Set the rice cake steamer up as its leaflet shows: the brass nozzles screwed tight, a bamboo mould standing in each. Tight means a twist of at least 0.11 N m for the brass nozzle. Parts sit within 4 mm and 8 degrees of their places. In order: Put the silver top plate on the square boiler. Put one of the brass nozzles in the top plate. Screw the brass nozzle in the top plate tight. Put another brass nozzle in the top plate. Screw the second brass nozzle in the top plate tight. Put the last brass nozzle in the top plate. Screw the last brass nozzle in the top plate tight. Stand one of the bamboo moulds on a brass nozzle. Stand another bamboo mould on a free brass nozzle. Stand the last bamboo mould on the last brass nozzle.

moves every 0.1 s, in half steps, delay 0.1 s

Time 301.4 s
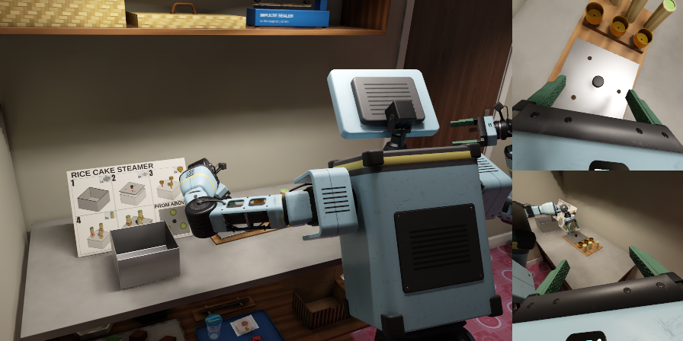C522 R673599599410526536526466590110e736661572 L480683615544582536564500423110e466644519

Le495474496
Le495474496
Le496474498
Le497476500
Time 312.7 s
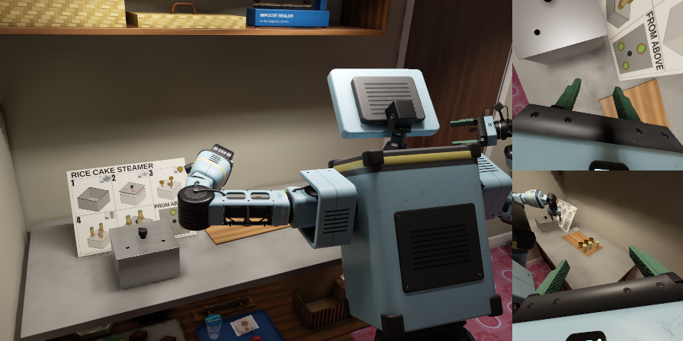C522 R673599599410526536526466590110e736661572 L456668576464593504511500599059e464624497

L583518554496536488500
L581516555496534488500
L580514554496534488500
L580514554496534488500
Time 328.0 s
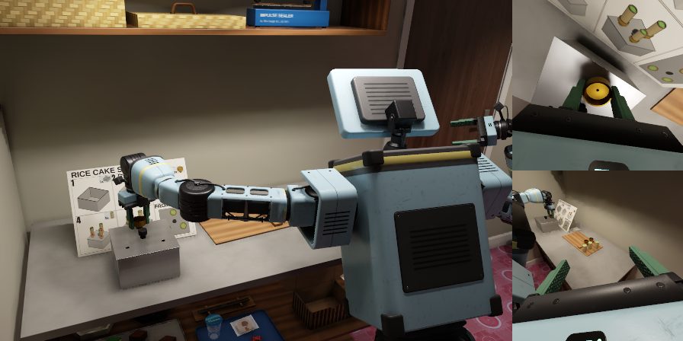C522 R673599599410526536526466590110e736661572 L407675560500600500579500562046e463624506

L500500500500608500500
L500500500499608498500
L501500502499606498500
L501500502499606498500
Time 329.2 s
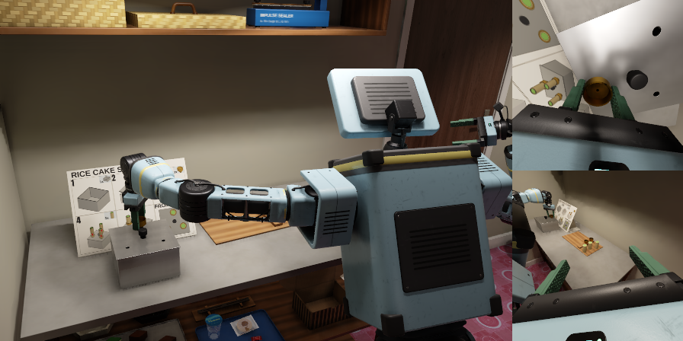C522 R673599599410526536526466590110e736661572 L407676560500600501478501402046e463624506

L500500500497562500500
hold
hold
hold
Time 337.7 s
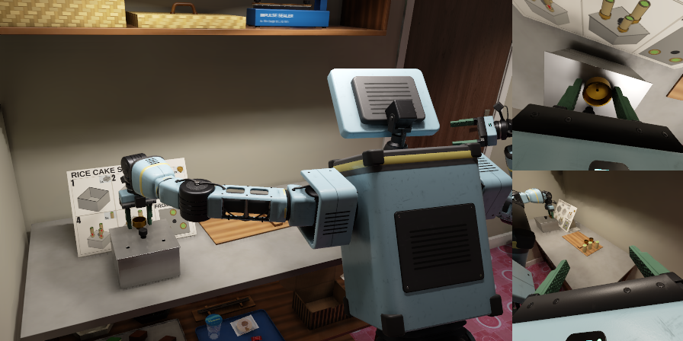C522 R673599599410526536526466590110e736661572 L408676560500600500588500547056e463624507

L499500498500392503500
L500500500500392500500
L501500502500392500500
L500500500501392502500e497494500
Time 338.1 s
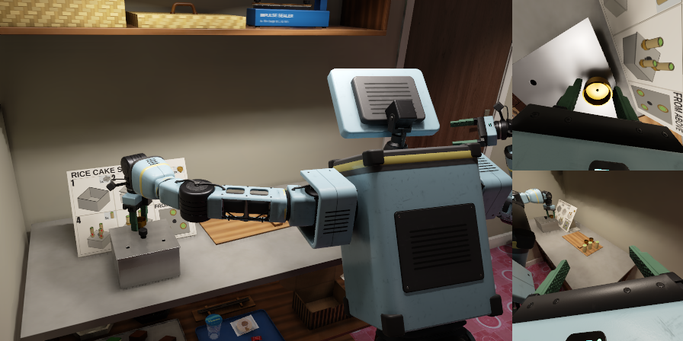C522 R673599599410526536526466590110e736661572 L408676560500600500515500599056e463624507

L500500500500400503492
L500500500500440500500
L500502500500492500500
L500500500500546500492
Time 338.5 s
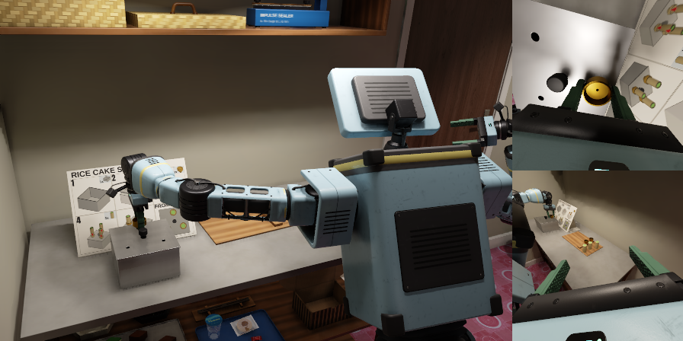C522 R673599599410526536526466590110e736661572 L408676560500600500460500591048e463624507

L500500500499588498500
L501500502499604498500
L501500502500606500500
L501500502499606498492
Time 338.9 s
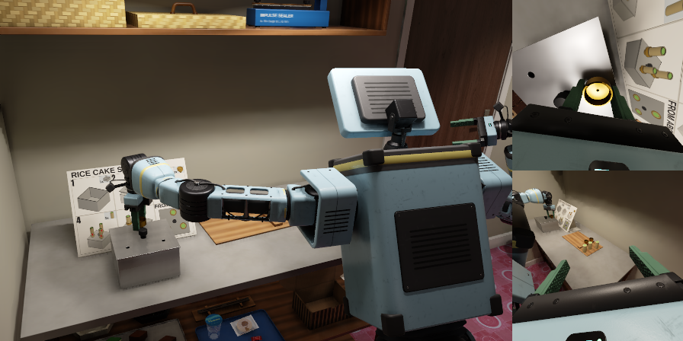C522 R673599599410526536526466590110e736661572 L408676560500600500523501597046e463624506

L501500502499606498500
L501500502500608500500
L501500502502608499500
L501500502500608497500
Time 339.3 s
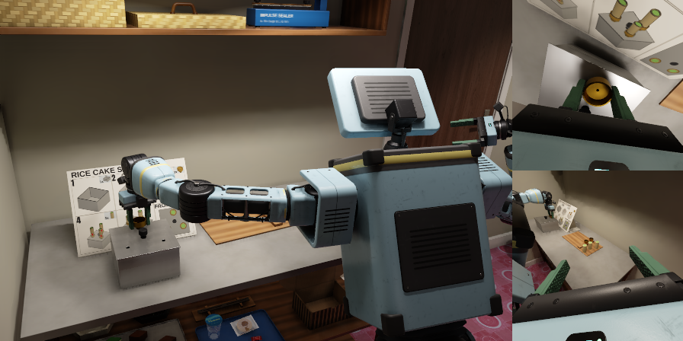C522 R673599599410526536526466590110e736661572 L408676560499600500587501550046e463624506

L501500502499606498500e498494501
L501500502499606498500
L501500502500606497500
L501500502500608497500
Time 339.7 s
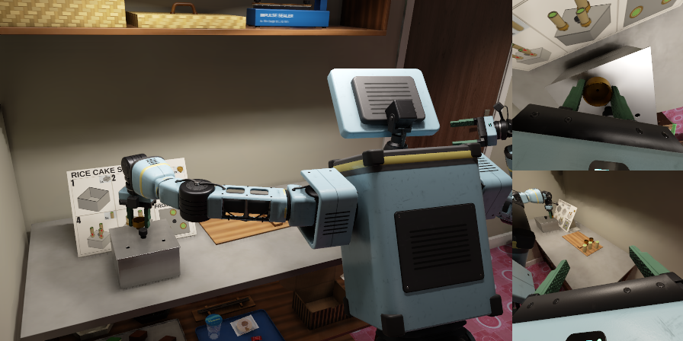C522 R673599599410526536526466590110e736661572 L407676560499600500596501472046e463624506

L501500502499604498500
L501500502499594498500
L501500502499584498500
L501500502499570498500
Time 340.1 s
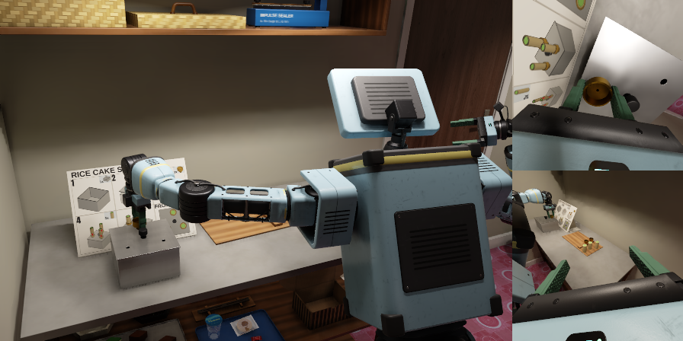C522 R673599599410526536526466590110e736661572 L407676560499600501551501414046e463624506

L501500502499556498500
L501500502499546498500
L498500501500534500500
L500500503500520500500
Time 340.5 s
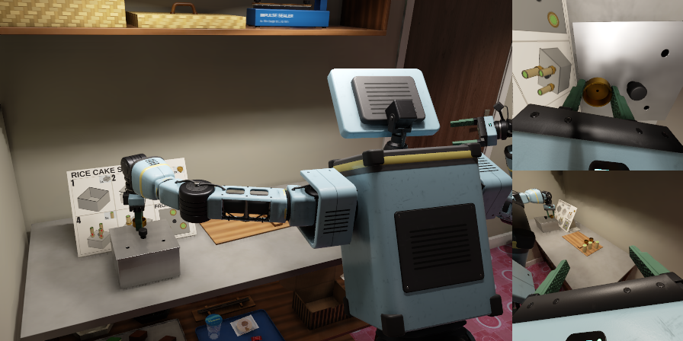C522 R673599599410526536526466590110e736661572 L408676560500600500518500402046e463624506

hold
L501500502500504500500
hold
L501500502500502500513
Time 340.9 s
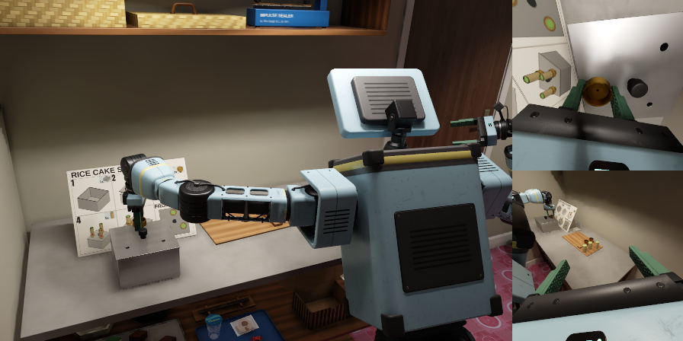C522 R673599599410526536526466590110e736661572 L408676560500600500509500400046e463624506

hold
hold
hold
L500496500
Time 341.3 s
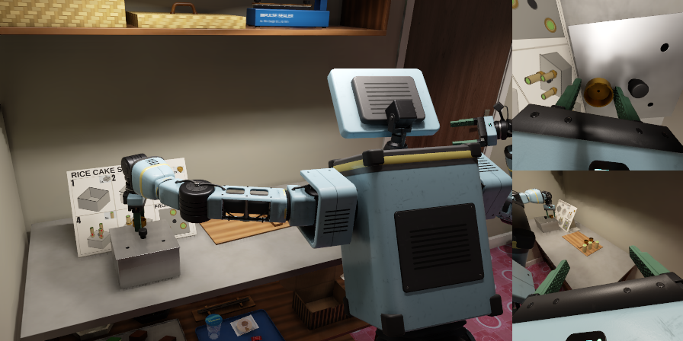C522 R673599599410526536526466590110e736661572 L408676560500600500509500400059e463624506

L500468500500498500500
L505442504500494500500
Re502500499 L532440521500482500500e500480500
L560454543500468500500
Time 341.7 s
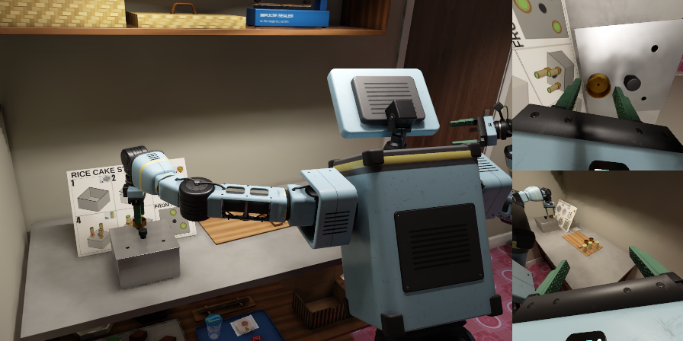C522 R673599599410526536526466590110e736661572 L409668561500600501513501401059e463623506

L577476553500464500500
L582496557500462500500
L583508559500462500500
L583512559499462498500
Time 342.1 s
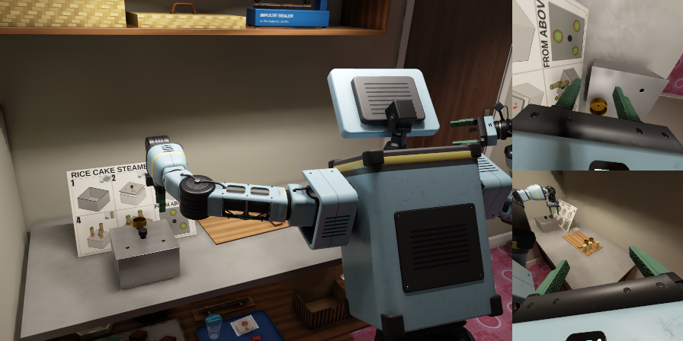C522 R673599599410526536526466590110e736661572 L426664573499600500539501408059e463621506

L583514559499462498500
L583514559502462499500
L583514559502462499500e501494529
L583516559500462500500
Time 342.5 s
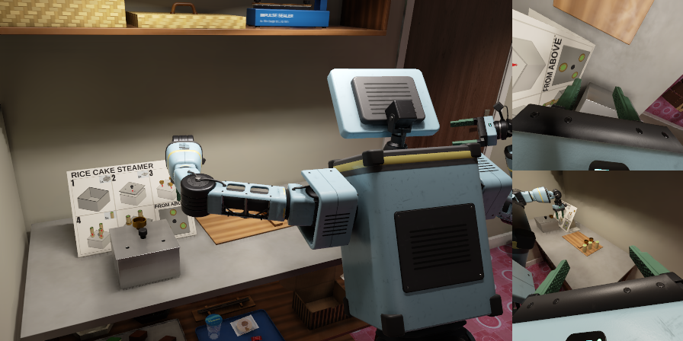C522 R673599599410526536526466590110e736661572 L444667586500600500564500423059e463622511

L585514557500462500500
L583516559502462499500
L582516557502462499500
L582516557500462500500
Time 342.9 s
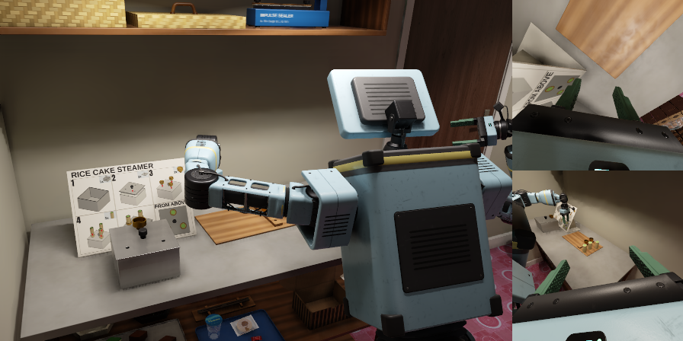C522 R673599599410526536526466590110e736661572 L463670598500600500583500444059e465621520

L583514559500462500500
L583514559500462500500
L583514559502462499500e524494564
L583516559502462499500
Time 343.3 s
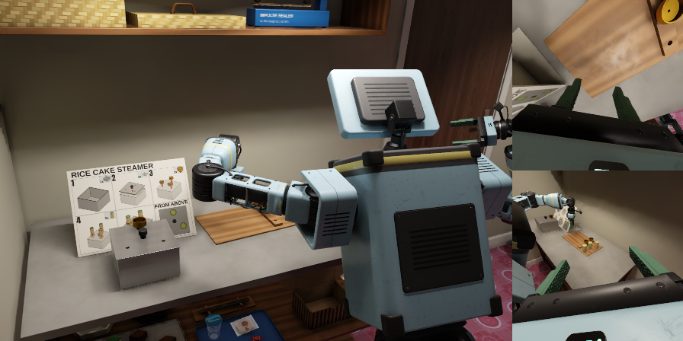C522 R673599599410526536526466590110e736661572 L482673611500600499596500471059e468622534

L582516557501464502500
L585518557501464502500
L583518559500462500500
L581520555500462500500
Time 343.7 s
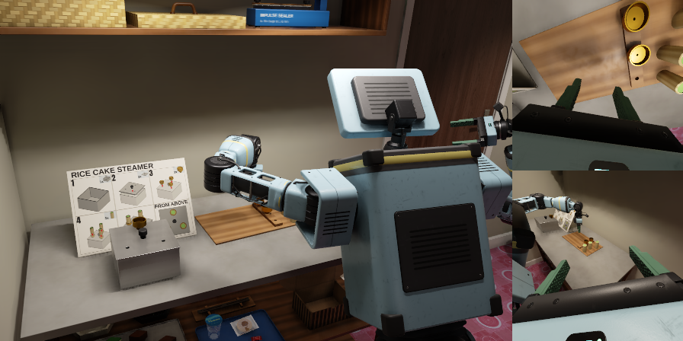C522 R673599599410526536526466590110e736661572 L500677624500600500600500499059e475622549

L578526555502462499500
L573532551502464499500
L553538536501474502500
L529540521501484502500
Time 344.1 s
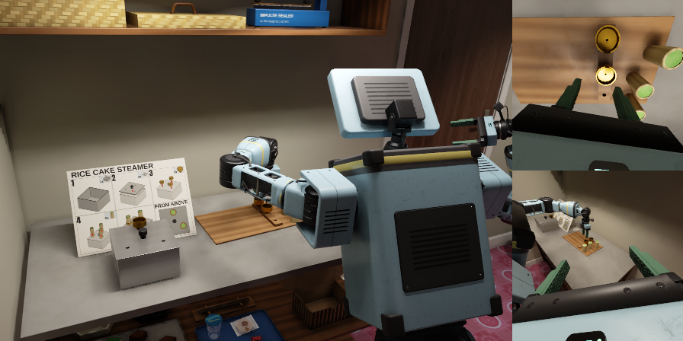C522 R673599599410526536526466590110e736661572 L517683636500600500597500526059e486625563

L510526507
hold
hold
hold
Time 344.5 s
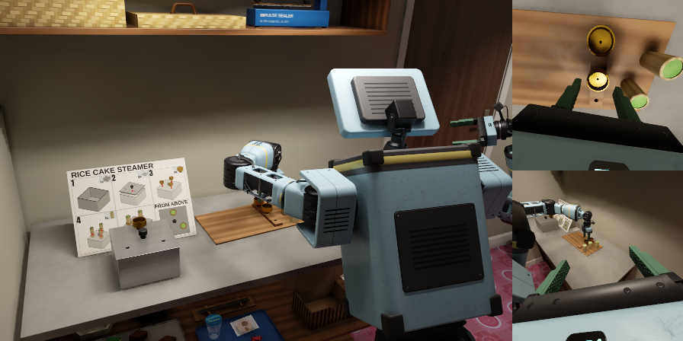C522 R673599599410526536526466590110e736661572 L519688637500600500595500531059e489628566

L501524502
L501550502e504516502
L500556500
L500544500
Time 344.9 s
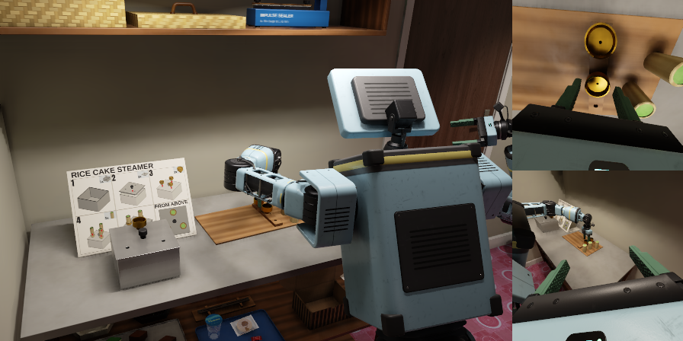C522 R673599599410526536526466590110e736661572 L519695638500600500595500531059e490630567

L502526499
hold
hold
L500500500500500500460
L500500500500500500460
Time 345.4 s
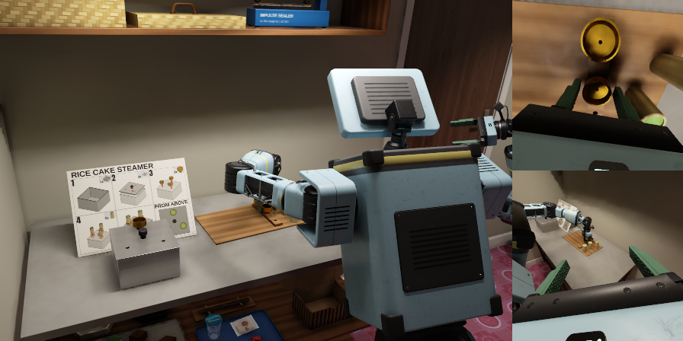C522 R673599599410526536526466590110e736661572 L519699637500600500595500531059e490632567

L500500500500500500460
L500500500500500500490
L500500500500500500490
L500500500500500500490
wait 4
L499470498500496500500
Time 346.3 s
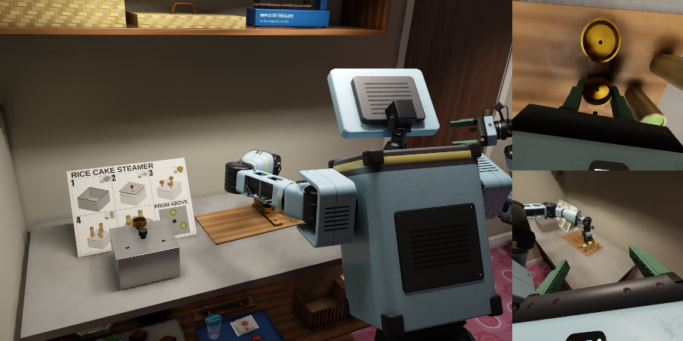C522 R673599599410526536526466590110e736661572 L519699637500600500595500531045e490632567

L494442495500490500500
L475432479500480500500
L454442456499470498500
L441454444499464498500
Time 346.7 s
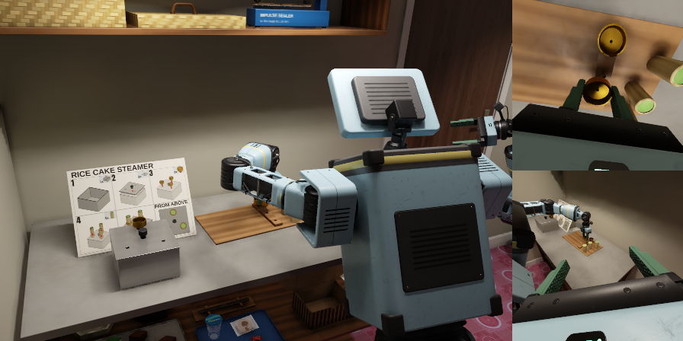C522 R673599599410526536526466590110e736661572 L515688634500600500591500541045e487628564

L435464440500464500500
L434472439500464500500
L435476436498464501500
L435478436498464501500
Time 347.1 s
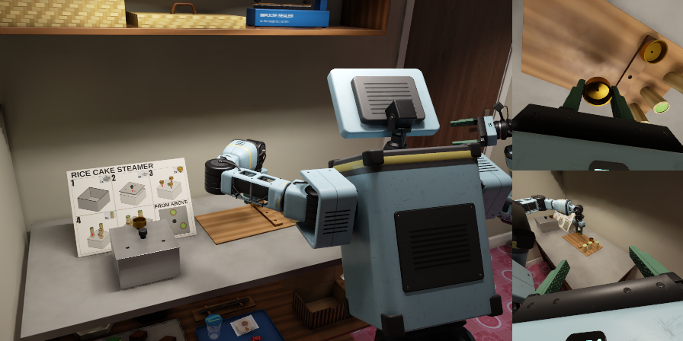C522 R673599599410526536526466590110e736661572 L501681620500600501576500565045e476624550

L433480437500464500500e465490427
L430484437499464498500e471486428
L430484437499464498500e475492427
L433482437500464500500
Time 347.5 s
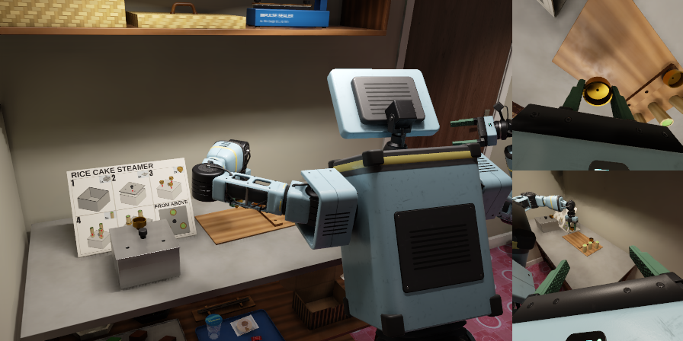C522 R673599599410526536526466590110e736661572 L486676606500600500555500583045e468622533

L434484434498464501500
L433482437498464501500
L432484435500464500500
L432484435500464500500
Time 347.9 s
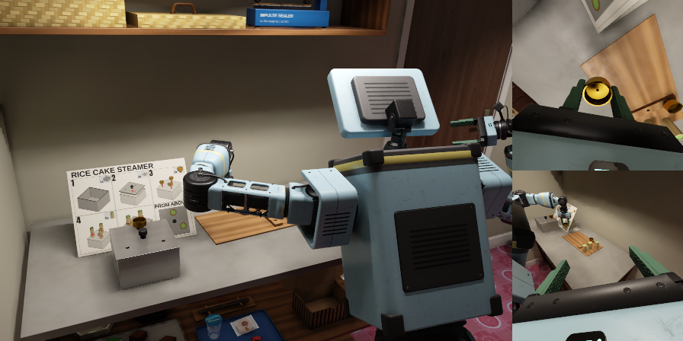C522 R673599599410526536526466590110e736661572 L473673594500600500533500594045e464622517

L433484437498464501500
L433482437498464501500
L432484435500464500500
L432484435500464500500
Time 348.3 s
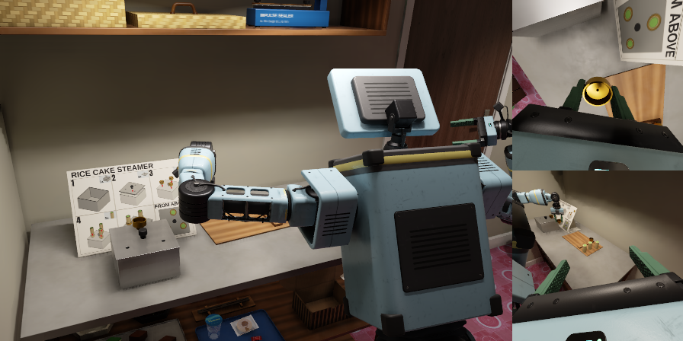C522 R673599599410526536526466590110e736661572 L456669578500600500503500600045e463623503

L432484435500464500500
L433484437498464501500
L432484438498464501500
L432484435500464500500
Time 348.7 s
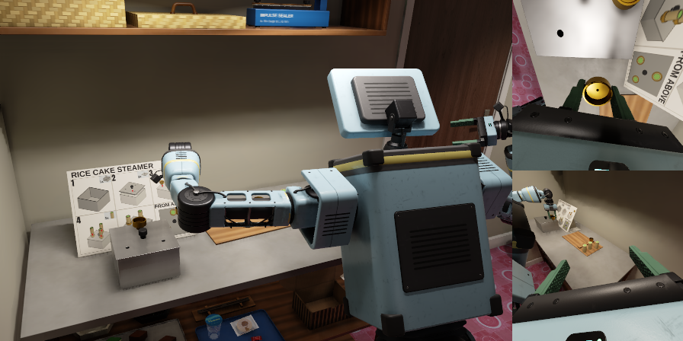C522 R673599599410526536526466590110e736661572 L441666564500600500475500597045e464623492

L432484435500466500500
L432484435498464501500
L433484437498464501500
L433486437500464500500e502506486
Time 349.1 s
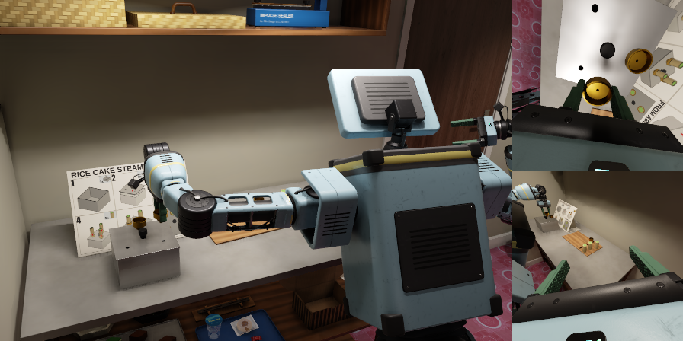C522 R673599599410526536526466590110e736661572 L428663551501600500452500588045e466624486

L432490435501464502500e501506492
L432494435500464503500e499502496
L435500440498466501500e497498502
L453514455498476501500e497500502
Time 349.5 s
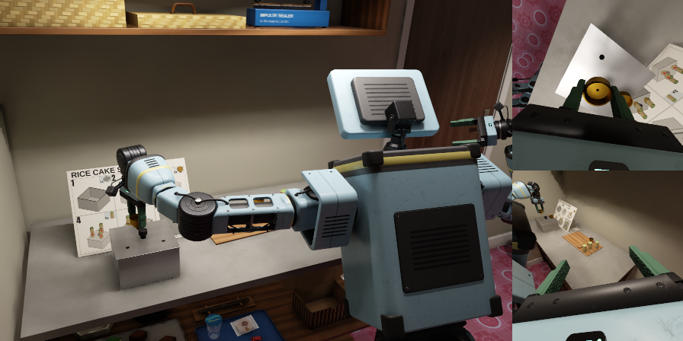C522 R673599599410526536526466590110e737661572 L411661535500600500428500569045e466624484

L473524475498486501500
L489518491
L497506500500498500500
L500500500
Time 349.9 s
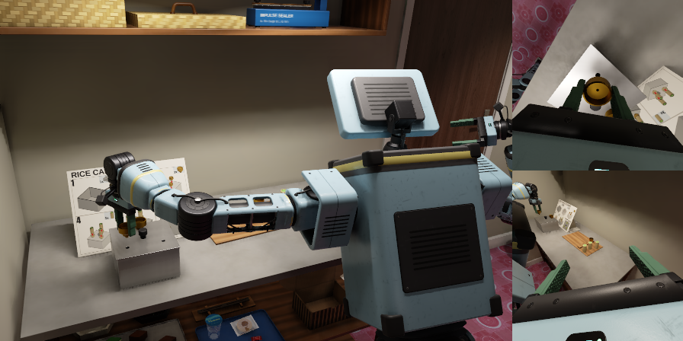C522 R673599599410526536526466590110e736661572 L406665530500600500421501562045e466624485

hold
L500502500
L500522500
L499540498
L500540497
